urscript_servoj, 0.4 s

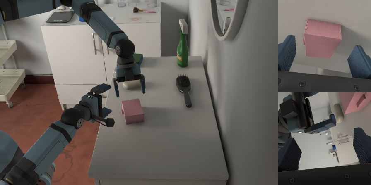R joints 30 7 -55 96 -149 24 -91, 566 154 101, 51 85 -14, -7 -12 -99, 94. L joints 90 43 -110 91 101 -53 147, 651 234 79, 8 -32 -95, 97 24 0, 94. Torso joints 291. Camera 782 -760 764, -8 82 -57, 100 6 -5
servoj([0.5232, 0.1261, -0.9623, 1.6681, -2.6091, 0.4220, -1.5874]) # right
rq_move(0) # right
servoj([1.5691, 0.7440, -1.9198, 1.5826, 1.7545, -0.9324, 2.5665]) # left
rq_move(0) # left
set_torso([0.291])

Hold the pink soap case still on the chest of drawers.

servoj([0.5293, 0.1121, -0.9708, 1.6335, -2.6033, 0.4011, -1.5969]) # right
servoj([1.5477, 0.7466, -1.9210, 1.5748, 1.7464, -0.9173, 2.5572]) # left
